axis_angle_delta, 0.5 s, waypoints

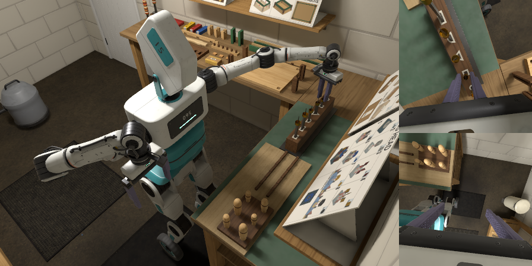R 290 -324 347, 0 0 -100, 1 -100 0, 128. L 449 665 146, 0 -1 -100, -97 25 0, 28. Base. Camera 855 -606 1182, -52 48 -71, 75 65 -10

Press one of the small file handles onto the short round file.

right position: 0.0 -0.1 -0.1; rotation: 0.18 -0.08 -0.98 0.6
left position: 2.3 -7.2 7.2; rotation: 0.08 -0.07 -0.99 10.3; gripper: 4.1
base: 0.0 0.0 0.0
